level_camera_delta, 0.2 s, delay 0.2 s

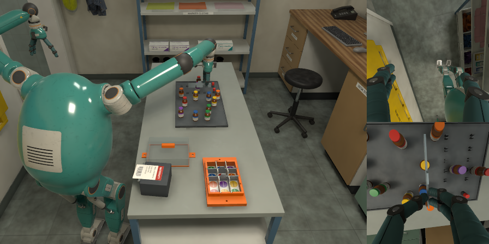R 133 796 1421, 0 100 9, -2 -9 100, 0, tips 0 -7 145, 12 8 146, -12 8 146. L -782 646 1489, 0 100 0, 97 0 -24, 126, tips 0 75 145, 12 -74 147, -12 -74 147. Base. Camera 1772, 0 61 80, 100 0 0

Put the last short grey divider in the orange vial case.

R509499420500500501500t500512495i500491496m500491496 L500500500
